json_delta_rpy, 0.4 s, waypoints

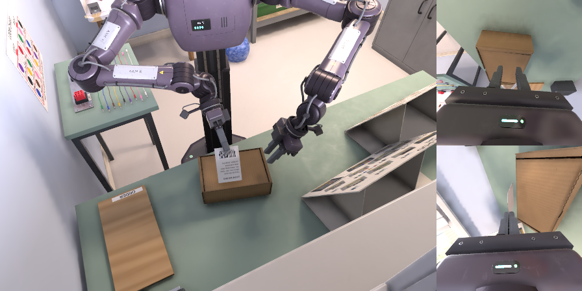R 503 -6 1035, 75 23 -62, -64 -1 -77, 0. L 526 132 995, 1 -50 -87, 100 2 -1, 28. Base. Camera 1085 -52 1764, -63 2 -78, 11 99 -6

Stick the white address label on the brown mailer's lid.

{"right": {"position": {"x": -1.9, "y": 15.3, "z": -2.3}, "rotation": {"roll": 0.0, "pitch": 0.2, "yaw": 0.6}, "grip": 0.01}, "left": {"position": {"x": -2.4, "y": 1.6, "z": 0.5}, "rotation": {"roll": -0.2, "pitch": -0.4, "yaw": 0.0}}, "base": {"forward": -0.1, "left": 0.0, "turn_left": 0.0}}
